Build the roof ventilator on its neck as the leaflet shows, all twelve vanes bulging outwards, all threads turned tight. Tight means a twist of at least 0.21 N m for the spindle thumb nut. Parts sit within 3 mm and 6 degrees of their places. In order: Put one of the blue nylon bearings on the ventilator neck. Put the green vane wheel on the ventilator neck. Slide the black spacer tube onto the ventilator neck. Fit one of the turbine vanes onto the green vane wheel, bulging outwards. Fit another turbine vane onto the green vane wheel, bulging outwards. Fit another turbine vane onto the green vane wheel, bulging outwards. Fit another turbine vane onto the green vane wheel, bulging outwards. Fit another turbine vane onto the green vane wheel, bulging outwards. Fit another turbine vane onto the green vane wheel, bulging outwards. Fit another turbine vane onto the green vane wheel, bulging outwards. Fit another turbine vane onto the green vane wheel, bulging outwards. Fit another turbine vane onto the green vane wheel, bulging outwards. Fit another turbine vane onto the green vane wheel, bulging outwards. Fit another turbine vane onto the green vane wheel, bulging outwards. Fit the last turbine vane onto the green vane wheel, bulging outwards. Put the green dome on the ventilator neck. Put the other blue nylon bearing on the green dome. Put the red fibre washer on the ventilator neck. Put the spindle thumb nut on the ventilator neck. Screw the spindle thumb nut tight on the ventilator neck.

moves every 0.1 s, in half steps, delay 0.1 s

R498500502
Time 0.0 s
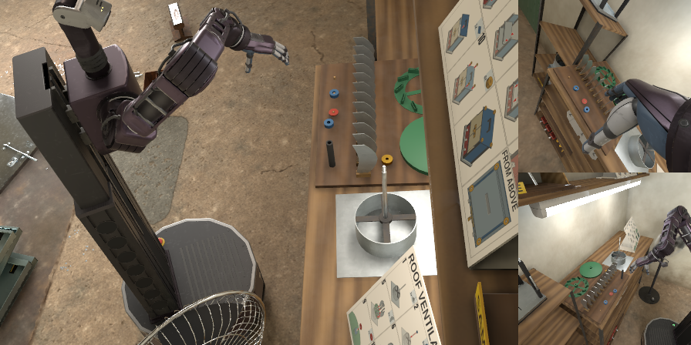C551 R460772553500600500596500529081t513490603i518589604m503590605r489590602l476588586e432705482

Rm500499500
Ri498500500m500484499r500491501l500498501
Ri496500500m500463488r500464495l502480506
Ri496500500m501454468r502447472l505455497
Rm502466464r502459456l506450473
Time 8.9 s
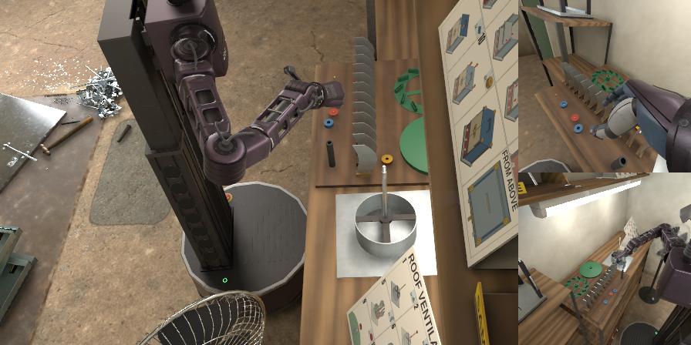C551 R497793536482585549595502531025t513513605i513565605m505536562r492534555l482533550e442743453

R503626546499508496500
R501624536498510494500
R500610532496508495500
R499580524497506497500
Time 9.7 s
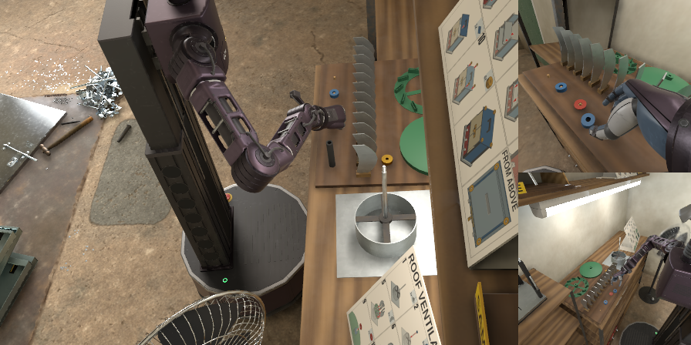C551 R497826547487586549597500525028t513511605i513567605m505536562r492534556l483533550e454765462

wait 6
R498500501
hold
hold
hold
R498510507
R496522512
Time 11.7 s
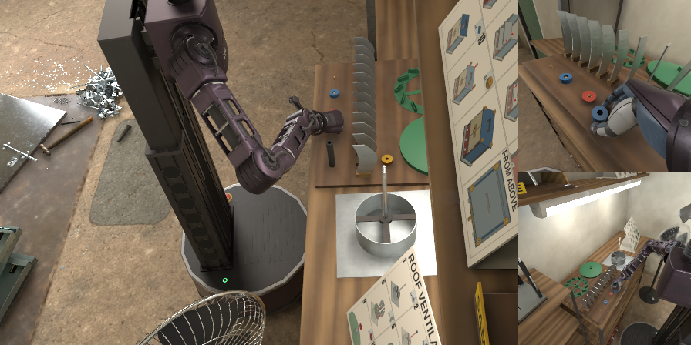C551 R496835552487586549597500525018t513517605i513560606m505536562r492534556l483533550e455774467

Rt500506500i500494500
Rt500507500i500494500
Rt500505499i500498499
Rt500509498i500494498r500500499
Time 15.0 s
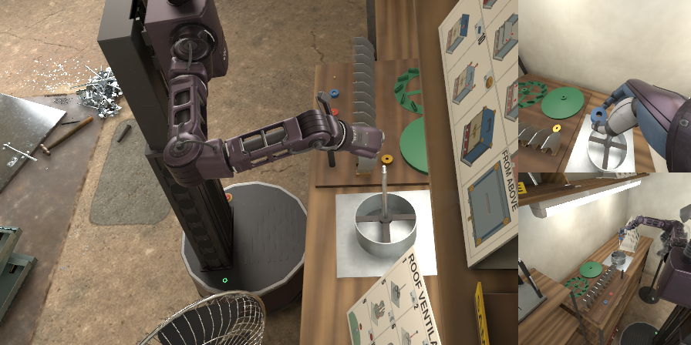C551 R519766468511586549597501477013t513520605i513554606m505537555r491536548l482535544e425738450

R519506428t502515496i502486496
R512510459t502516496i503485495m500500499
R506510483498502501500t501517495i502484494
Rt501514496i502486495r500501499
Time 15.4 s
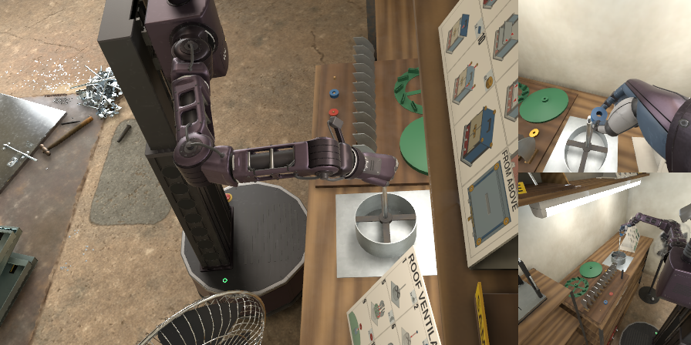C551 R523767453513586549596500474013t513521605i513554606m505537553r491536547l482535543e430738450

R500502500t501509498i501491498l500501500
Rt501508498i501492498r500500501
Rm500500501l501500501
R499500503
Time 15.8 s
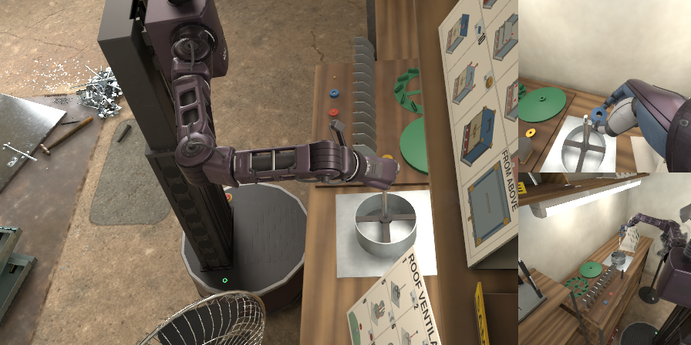C551 R524768452513587548596500473013t513520605i513554606m505537553r491536547l481535543e430739450

hold
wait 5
R501498515501500497500
R502498527
R502500533500500496500
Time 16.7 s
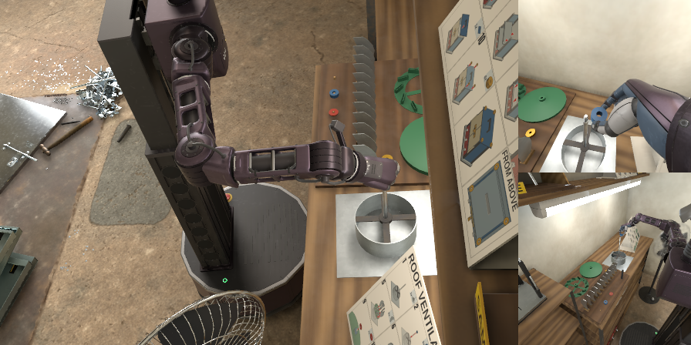C551 R524769452514586548596500473013t513520604i513554606m505537554r491536548l482535544e430739450

R501500532
R502502521
R502504510
R501506504t500508499m500500501
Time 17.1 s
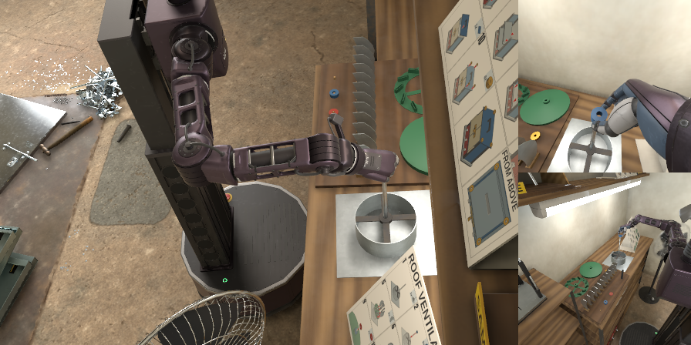C551 R524769457515586548596498473013t513520604i513554606m505537554r491536548l482535544e429738450

R501506502
R499506503
R499508503
R499514503
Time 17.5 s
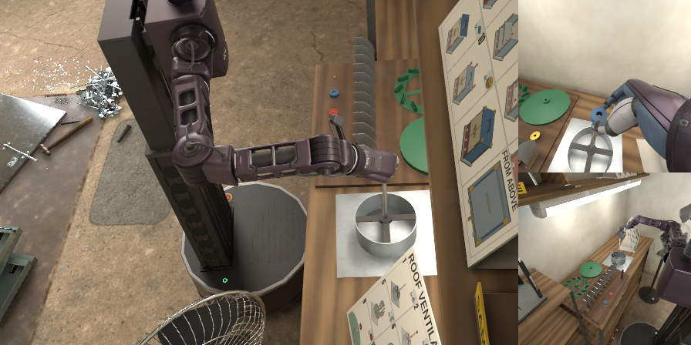C551 R524770457515586549596498473013t513520605i513554605m505537554r491536548l482535544e429739450

R499522503
R499526503
R499524503
R499514503
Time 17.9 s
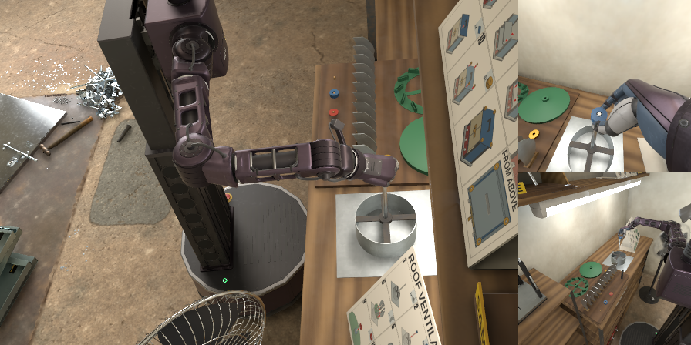C551 R524774457515586549596498473013t513520605i513554605m505537554r491536548l482535544e428739450

R499506503
hold
hold
R499518503
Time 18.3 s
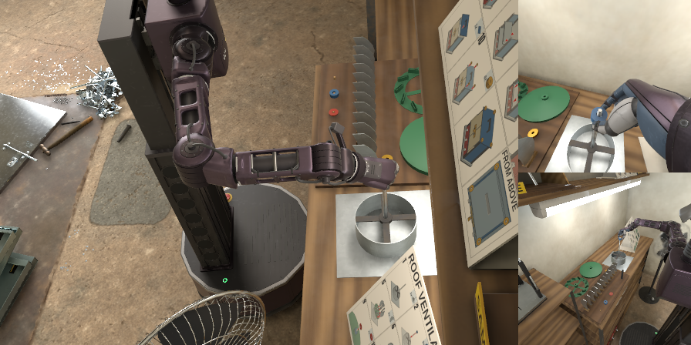C551 R524776457515586549596498473013t513520605i513554605m505537554r491536548l482535544e428739450

R499538503
R499566503
R501584502
R501596502
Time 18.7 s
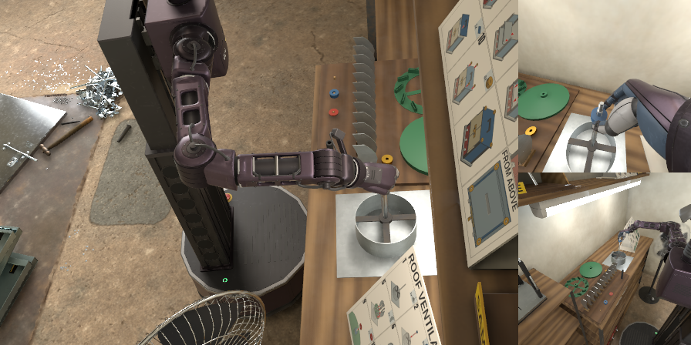C551 R524782458515586549596498473013t513520605i513554606m505537554r491536548l482535544e429740450

R500600504t500508498
R499602503t500510498i502489497
R499598503t500509498i502490497
R499592503t501510498i502489497
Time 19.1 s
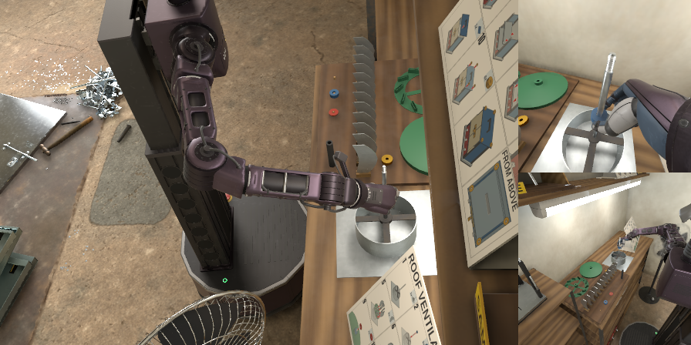C551 R524801458515586549596498473013t512520605i513554606m505537554r491536548l482535544e432744451

R499580503t501512497i502487496m500500499r500500499l500500499
R499562503t501510498i501489497
R499540503t500506499i500493498
R499518503t500502500i500498500l500500501
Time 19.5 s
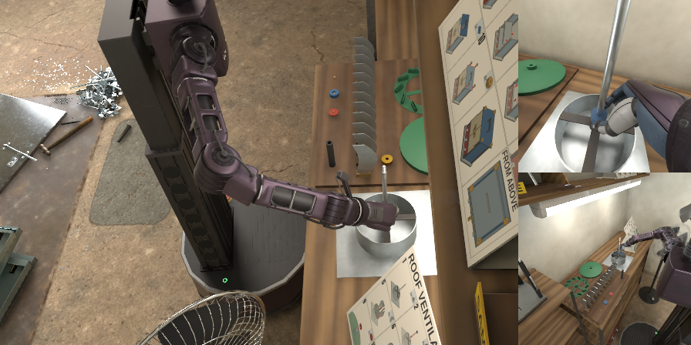C551 R524818458515586549596498473013t512520605i513554606m505537554r491536548l482535543e437750452

Rt500499500i501501500m500500501r500500501
Rt500497500i501503500
Rt500495500i500505500
Rt500490499i500513499m500499504r500498502l500500501
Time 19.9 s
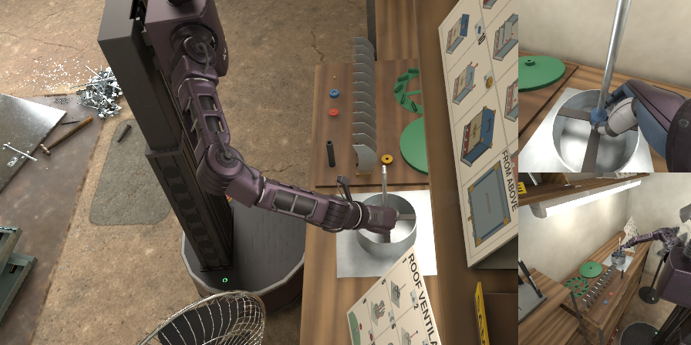C551 R524820457515586549596498473016t512519605i513556606m505537554r491536548l482535544e438751453

Rt501493500i500510500m500500505r500498503l501498503
Ri500506500m500500505r500499502l500499503
Rm500500504r500500502
Rt500501500m500500503r500500502l500500501
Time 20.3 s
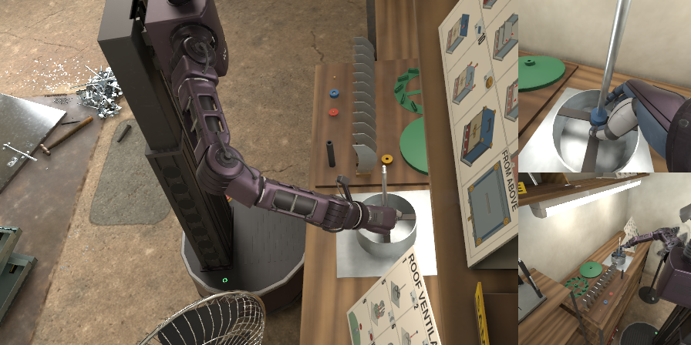C551 R524820457515586549596498473029t513510605i513568606m505537559r492534551l482533546e438751453

Rl500500501
Rr500500502l500500501
Rl500500501
Rr500500502l501500501
hold
Rl500500501
Rr500500501
hold
R497490499
R496476491l501499501
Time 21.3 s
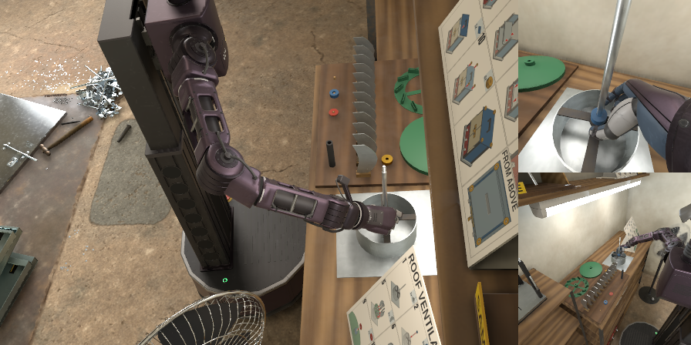C551 R524820457515586549596498473029t513511605i513568606m505537562r492534555l482534549e438751453

R502456478t500503500i500497500
R516434468501500502500t500508499i500492499m500500499r500500498l501500499
R535418458501500504500t500504499i500497499m500500501r500500499l500500499
R554410456500500506500t500498500i500502500m500500501r500500501l500500501
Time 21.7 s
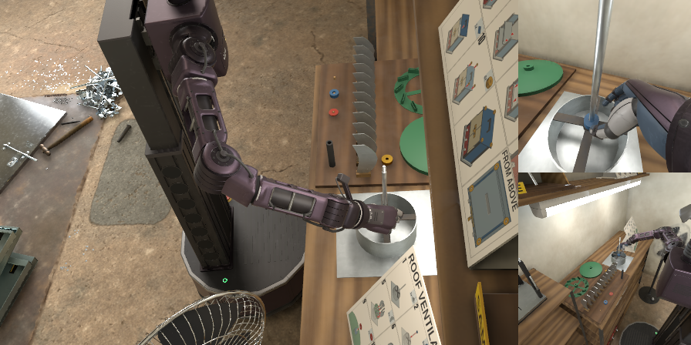C551 R525813454515586549596498473024t513514605i513564605m505537562r492534555l482533550e437748452

R566414472500500506500r500500501l500500501e567492517
R572422502500502506500
R574438542500504506500
R573452579500504506500
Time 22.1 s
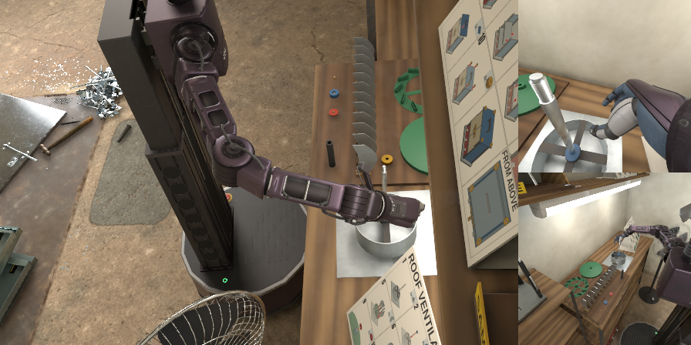C551 R536797448512586549596503473026t513513605i513566605m505537563r492534556l482533550e447747455

R570464604500504504500
R562476611501504502500
R551486605500504500500
R542492593500504500500i499501500
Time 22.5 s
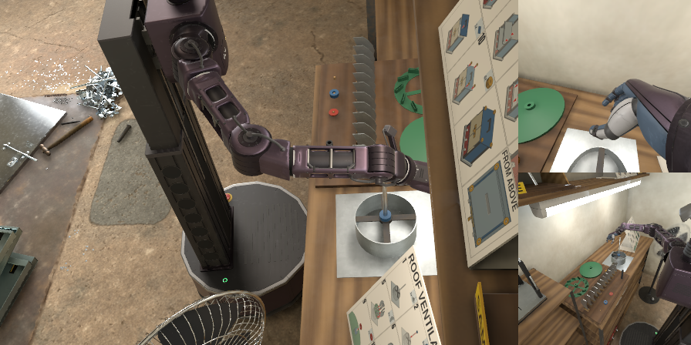C551 R550790464510586549595506470027t513512605i513566605m505537563r492534556l482533550e457745459

R535496585500504500500e531490518
R534498588501504502500
R536502604501504502500
R537506619498506501500
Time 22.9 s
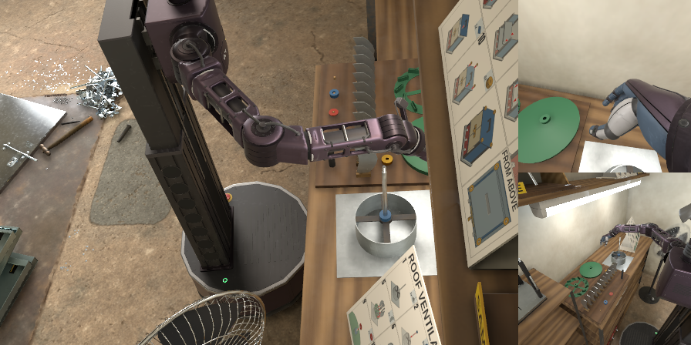C551 R558789482511586549594507468027t513512605i512567605m505537563r492534556l482533550e464743463

R537512629
R532518633499506498500
R526526634500506500500e555504554
R519532632499506498500e555508558
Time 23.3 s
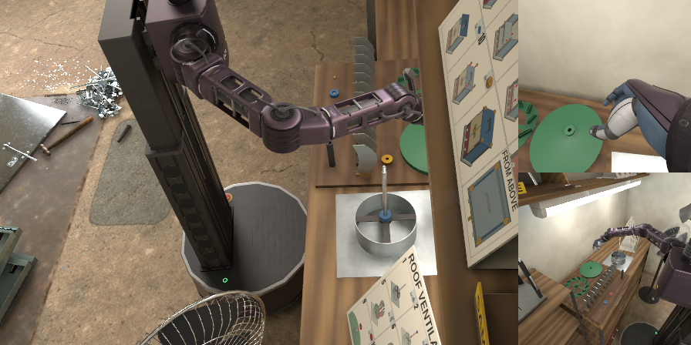C551 R565791505512587548593507465027t513512605i512567605m505537563r492534556l482533550e474743471

R514540632499506498500e552516563
R507548628500506496500e543528561
R500554627500506496500e543538567
R494556624500506496500e537540569
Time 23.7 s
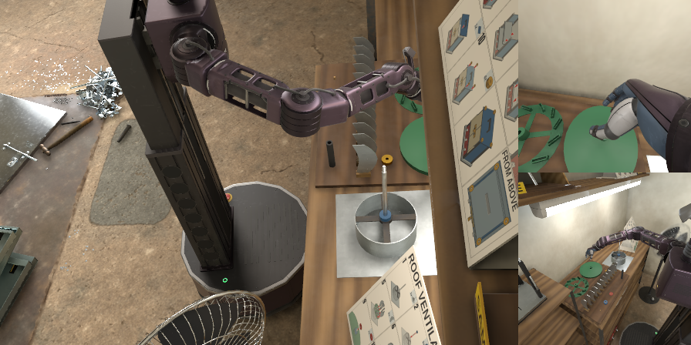C551 R568799530515587547592505461027t513512605i512567605m505537563r492534556l482533550e484746483

R493560625499504496500
R491562626498504494500
R492560617498504494500
R493556604500504494500
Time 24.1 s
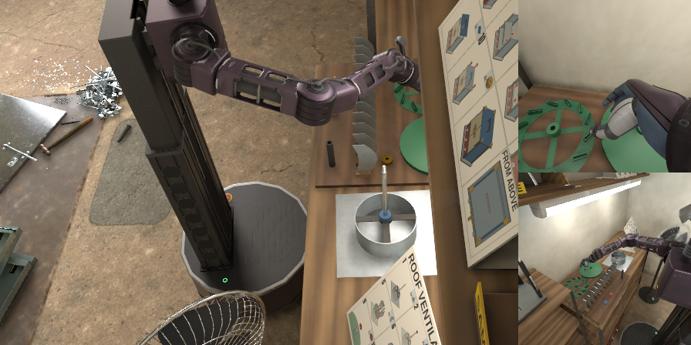C551 R568810553518587546591503459027t513512605i512567605m505537563r492534556l482533550e491755497

R496546579499504496500e510534571
R499536552
R502524527
R500514511
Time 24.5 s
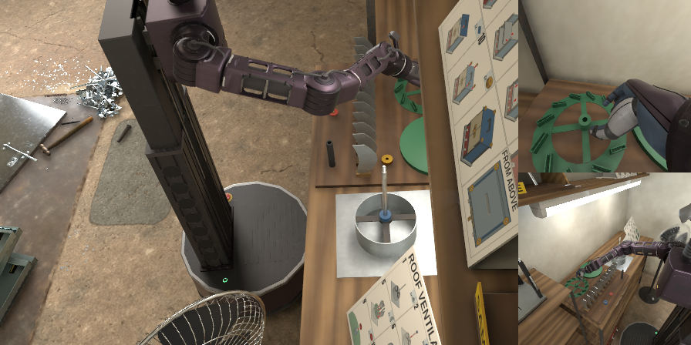C551 R567820569521587545590500457027t513512605i512567605m505537563r492534556l482533550e493762511

R500506504
hold
hold
hold
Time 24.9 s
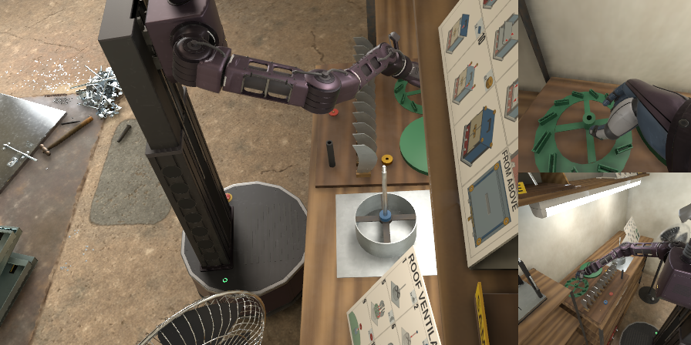C551 R568822571521587545590500457027t513512605i512567605m505537563r492534556l482533550e493764513

hold
hold
hold
R496498501
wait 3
R502508506
R506520510
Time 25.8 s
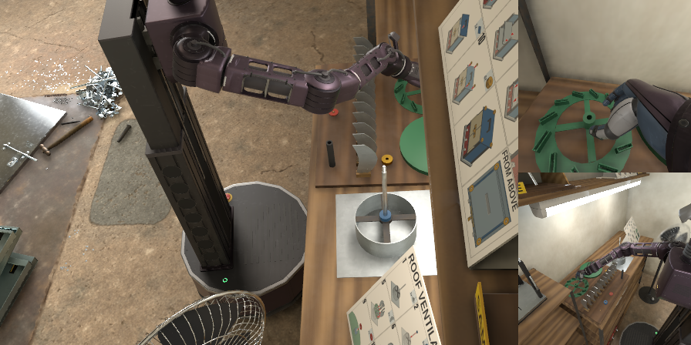C551 R568822571522587545590500457027t513512605i512567605m505537563r492534556l482533550e493764513

R509536518
R512542521t500505500i500495500
R510540520
R506528517t500505500i501494500
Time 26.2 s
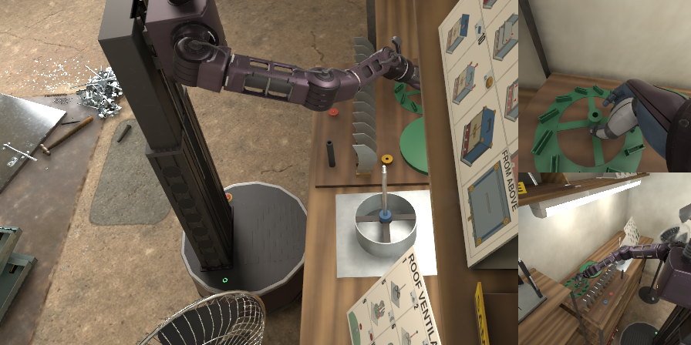C551 R570829574521587545590500457024t513514605i512564605m505537563r492534556l482533550e493767519

R500514511t500505500i500494500
R500504504t500504500i500494500
Rt500505500i500494500
Rt500505500i500494500
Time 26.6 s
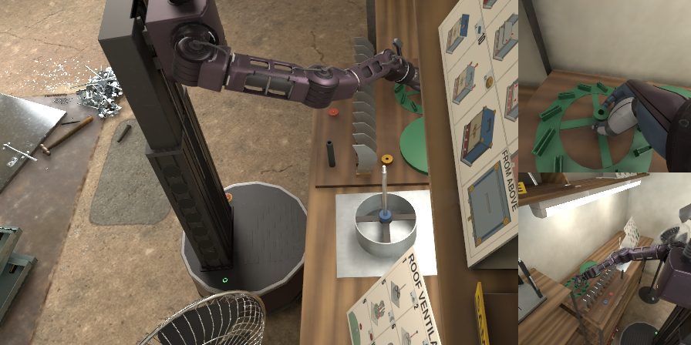C551 R571832575521587545590500457015t513520605i513557606m505537563r492534556l482533550e492770524

Rt500505500i500496500
Rt500503499i501495499
Rt501510497i502489496m500500498r500500498l500500498
Rt501516495i503483494m500500497
Rt501518494i502482493r500500497l501500498
Rt501518494i502482494m500500497l501500498
Ri503482494r500500498
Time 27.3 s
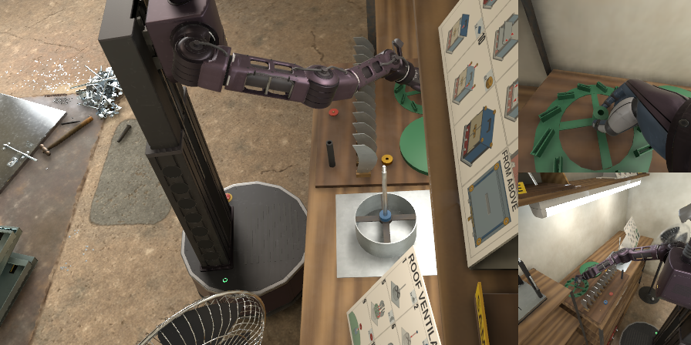C551 R571832575521587545590500457010t513523604i513554605m505537560r492534553l482533548e492770524

Rm500500497r500500498l500500498
Rr500500498l500500498
R498488501
R497470499m500500498r500500498l500501498
R494446485500498500500e509464458
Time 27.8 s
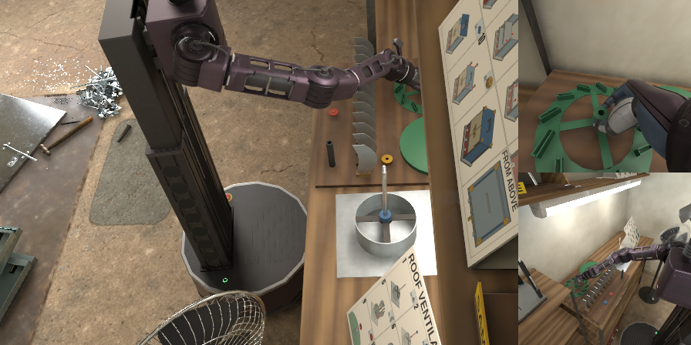C551 R571831575521587545590500457010t512523604i513554605m505537556r492533550l482533545e492770524

R489424461500494500500e508450426
R483410434500492500500m500500498r500501498l500501499e502440399
R476402415501490502500e489436384
R466398402501490502500e475434375
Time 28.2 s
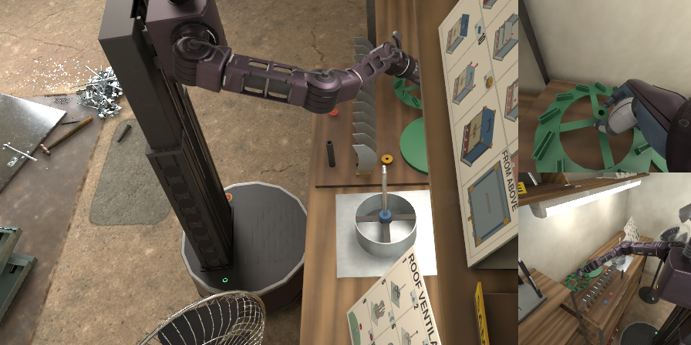C551 R569817567520587546592500460010t512523604i513554605m506537554r492534548l482535544e494762511

R460400397501492502500e465434381
R457406394500494500500t503517495m500501499r500501499e451436384
R454408391500494500500e444438393
R453416396e437446404
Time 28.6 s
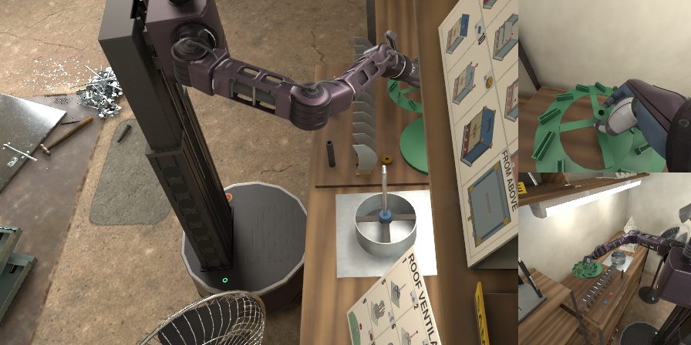C551 R562799547518587547593500464010t512523604i513554605m506538553r492535547l482535543e487749489

R456422403500496500500
R460430413
R466438423500496500500
R465440421
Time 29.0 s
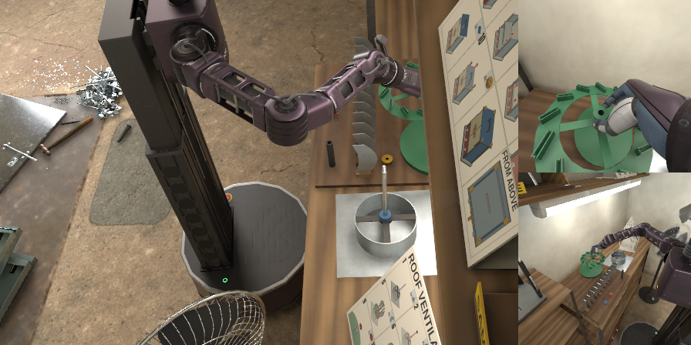C551 R554785528517586547594500466011t513523604i513554605m506538553r492535547l482535543e475741472

R461438414
R455434401500498500500
R449430391
R448434383500496500500
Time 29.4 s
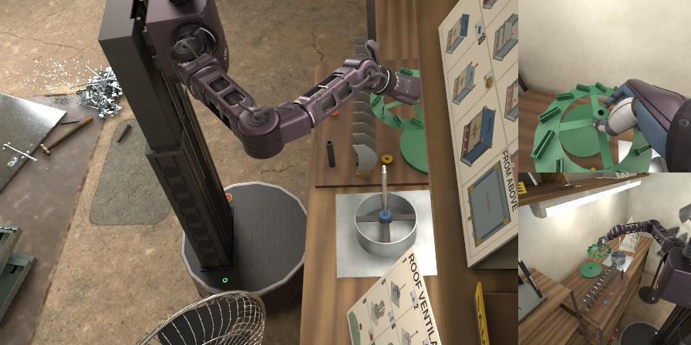C551 R547773511516586548595500467011t513523604i513554605m506538553r492535547l482535543e462736462

R447440379
R445452375498496501500
R445464373498496501500
R443478370500496500500
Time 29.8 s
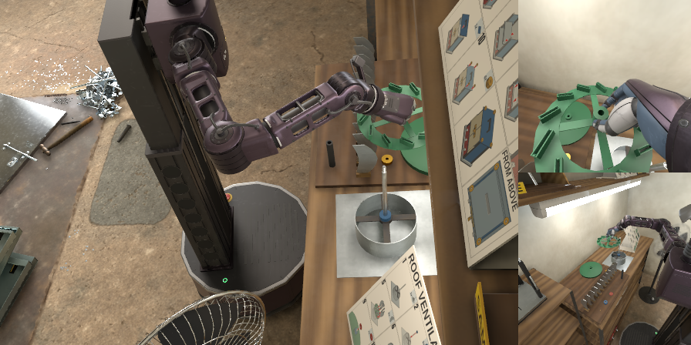C551 R537763487515587548595500469011t513523604i513554605m506538553r492535547l482535543e446736454

R445492369500496500500
R448504376500496500500
R455508395
R467510425498496501500
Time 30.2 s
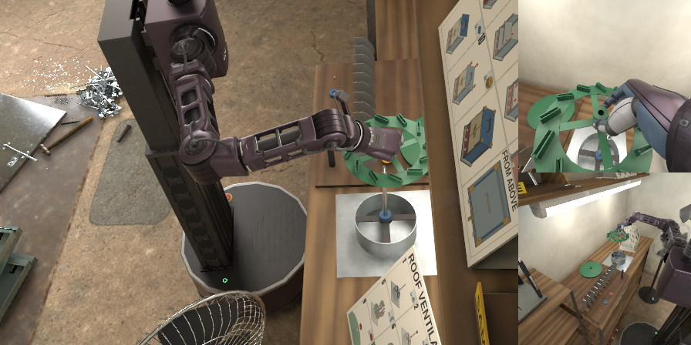C551 R527762462514586549596500472011t513523604i513554605m506538553r492535547l482535543e433737451

R481510456498498501500
R491510482
R498506494
hold
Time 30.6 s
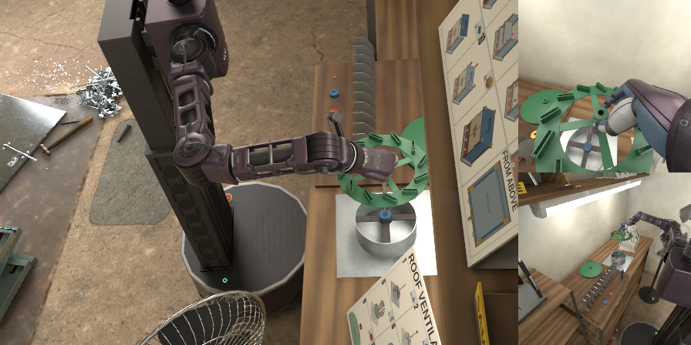C551 R523764454513586548596500473011t513523604i513554605m506538553r492535547l482535543e430738450

hold
hold
hold
hold
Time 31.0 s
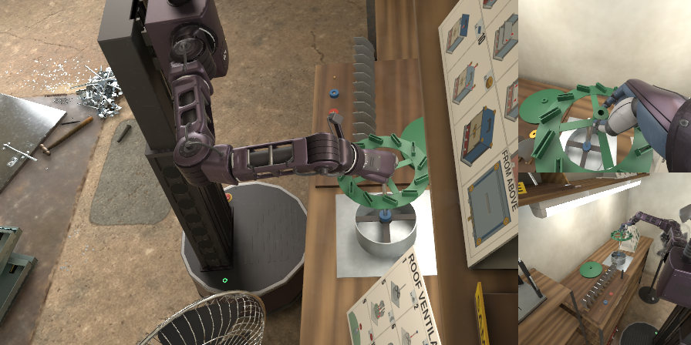C551 R523765453513587548596500473011t513523604i513554605m506538553r492535547l482535543e430738450

hold
hold
hold
hold
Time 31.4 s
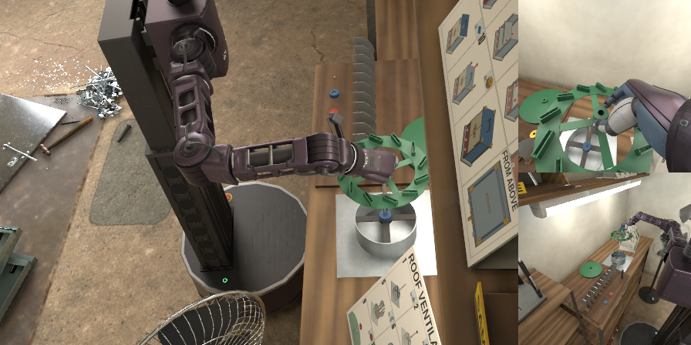C551 R523765453513587548596500473011t513523604i513554605m506538553r492535547l482535543e430738450

hold
R500498504
hold
hold
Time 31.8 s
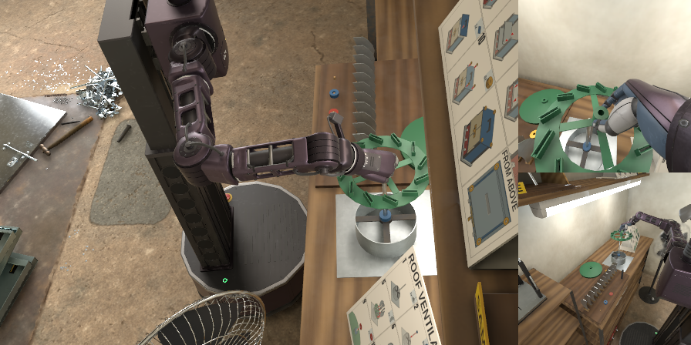C551 R523765453513587548596500473011t513523604i513554605m506538553r492535547l482535543e430738450

hold
R501498513499500498500
R502500521
R502500527499500498500
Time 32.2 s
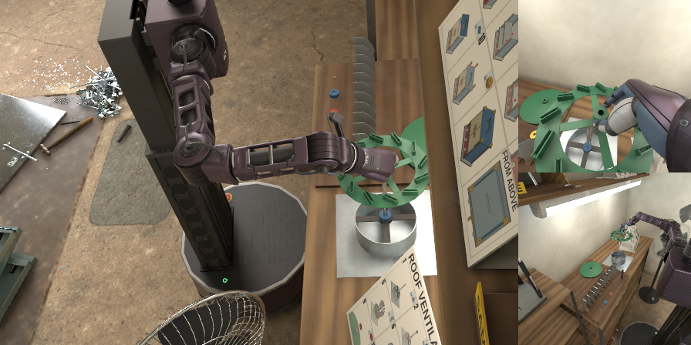C551 R523765455514587548596500473011t513523604i513554605m506538553r492535547l482535543e429738450

R503500525499500498500
R502502516
R501504508
R500504504
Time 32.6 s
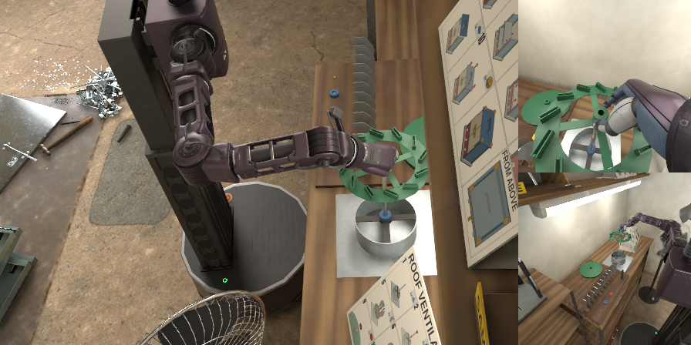C551 R524766458515587548596499473011t513523604i513554605m506538553r492535547l482535543e429738450

R499502503
R499502503
R499506503
R499514503
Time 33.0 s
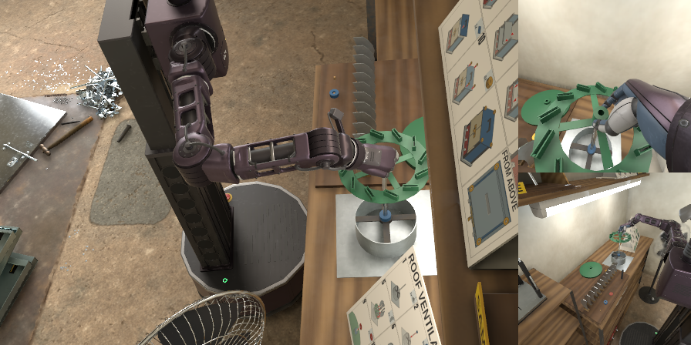C551 R524767458515587548596499473011t513523604i513554605m506538553r492535547l482535543e429738450

R497522503
R499524503
R499522503
R499514503
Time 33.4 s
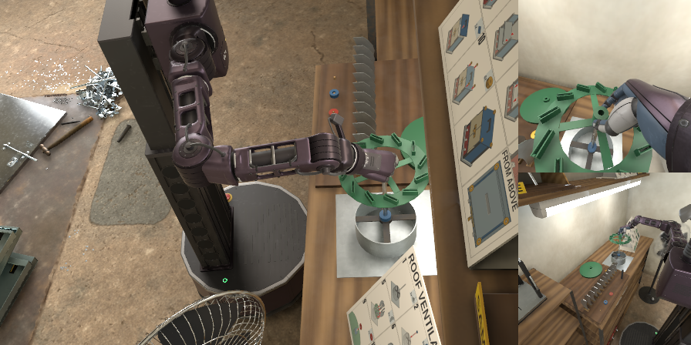C551 R524771458515587548596499473011t513523604i513554605m506538553r492535547l482535543e428739450

hold
R499498503
hold
hold
